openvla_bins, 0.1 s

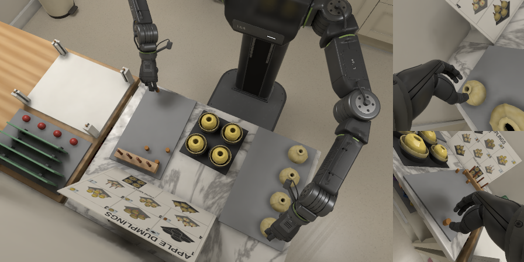R -164 -188 1108, 5 37 93, -9 93 -37, 24, tips 13 21 105, 20 58 105, 5 57 105, -9 33 55, -18 33 50. L 247 300 872, 5 37 93, 71 -66 22, 33, tips 12 -16 105, 20 -62 105, 5 -62 105, -8 -34 56, -18 -33 51. Base. Camera 1017, -5 -37 -93

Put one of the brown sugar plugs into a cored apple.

128 129 128 128 128 128 75 128 128 128 128 128 128 128 128 128 128 128 128 128 128 128 128 128 128 128 128 128 105 128 128 128 128 128 128 128 128 128 128 128 128 128 128 128 128 128 128
